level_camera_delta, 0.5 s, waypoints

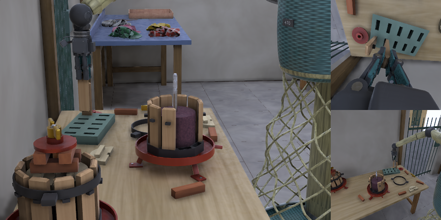R -321 425 1878, 0 100 0, -17 -1 -99, 13. Base. Camera 1363, 0 29 96, 100 0 0

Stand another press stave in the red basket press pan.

R658415434500545499487 B500500500
